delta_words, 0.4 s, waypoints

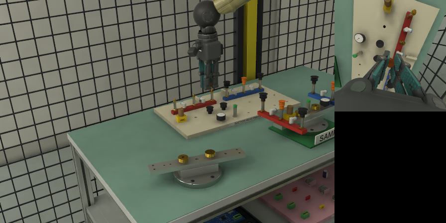R 112 464 1259, 1 100 -1, -41 1 91, 14. Base. Camera 570, -3 41 91, 100 7 0

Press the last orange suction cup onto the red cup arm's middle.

R left 53 down 4 tipaway 0 close 14 B500500500
